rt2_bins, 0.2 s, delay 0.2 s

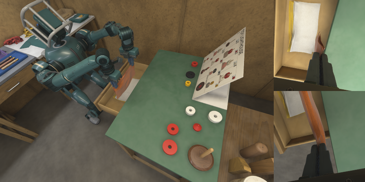R 570 -122 958, 0 0 -100, 100 -1 0, 3. L 569 80 956, 0 0 -100, 100 -1 0, 3. Base. Camera 959 -445 1506, -37 49 -79, 88 46 -13

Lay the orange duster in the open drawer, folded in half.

0 128 128 128 128 128 128 247 128 128 128 128 128 128 247 120 138 128
